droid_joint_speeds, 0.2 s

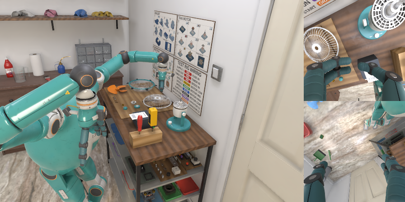R joints 7 113 45 109 126 -113 -51, 297 -380 380, 2 0 -100, 0 100 0, 126, tips 0 -75 146, 12 74 147, -12 74 147. L joints 82 97 -57 96 -79 98 -61, 433 465 229, -1 6 -100, 13 -99 -6, 13, tips 0 16 130, 12 -14 130, -12 -14 131. Torso joints 463. Base. Camera 557 -901 821, -12 89 -44, 99 15 3

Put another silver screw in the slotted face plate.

[0.00, 0.00, 0.00, 0.01, 0.00, 0.00, 0.01, 0.00, 0.000, 0.000, 0.000, 0.000, 0.000, 0.000, 0.000, 0.000, 0.000, -0.39, 0.80, -0.05, 0.51, 0.34, -0.45, 0.64, 0.90, 0.000, 0.000, 0.000, 0.000, 0.000, 0.000, 0.000, 0.000, 0.000, 0.000, 0.000, 0.000, 0.00]
